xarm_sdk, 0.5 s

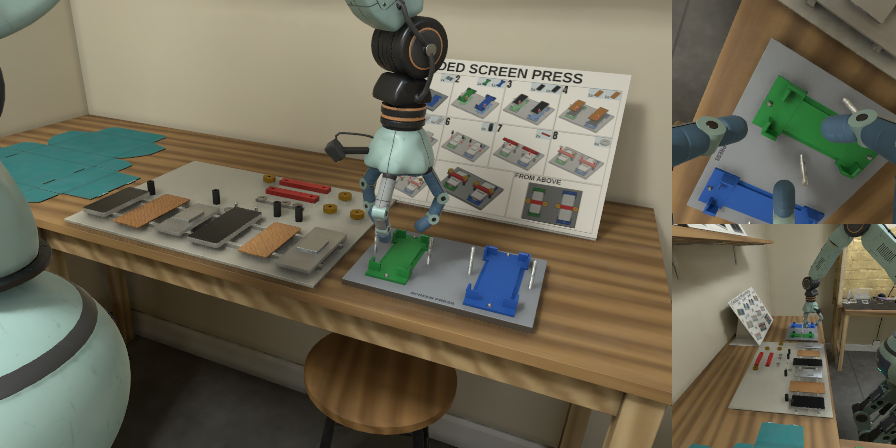R 395 -281 88, -2 0 -100, 100 1 -2, 60, tips 0 -38 140, 33 19 140, -33 19 140. Base. Camera -289 -496 424, 83 37 -42, 42 -91 3
arm.set_servo_cartesian([394.8, -280.9, 87.7, -179.0, 0.1, 90.5])
arm.set_gripper_position(357)
arm.move_thumb(0.0, -37.6, 140.1)
arm.move_index(33.0, 19.2, 139.6)
arm.move_middle(-32.8, 19.0, 139.8)
base.move(0.0, 0.0, 0.0)

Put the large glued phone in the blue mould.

arm.set_servo_cartesian([394.6, -280.8, 92.0, -178.9, 0.0, 90.4])
arm.set_gripper_position(512)
arm.move_thumb(0.0, -58.3, 147.6)
arm.move_index(50.1, 29.2, 147.1)
arm.move_middle(-49.7, 28.4, 147.5)
